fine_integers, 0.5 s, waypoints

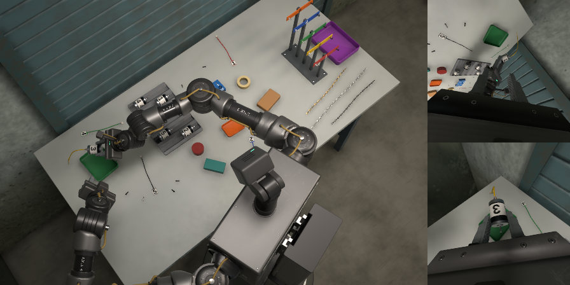R 727 73 180, 67 33 -66, 58 -79 20, 35. L 582 199 316, 57 -43 -71, 82 20 54, 41. Base. Camera -69 370 1819, 25 -32 -92, -83 -56 -3
72704,7258,18019,-26164,-9987,-12541,3499,58157,19885,31638,16140,17201,1059,4094,0,0,0

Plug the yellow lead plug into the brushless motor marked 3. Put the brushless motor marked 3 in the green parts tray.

73264,8613,14931,-27371,-3848,-11926,0,58079,19948,31686,16134,17197,1057,4094,5,0,0
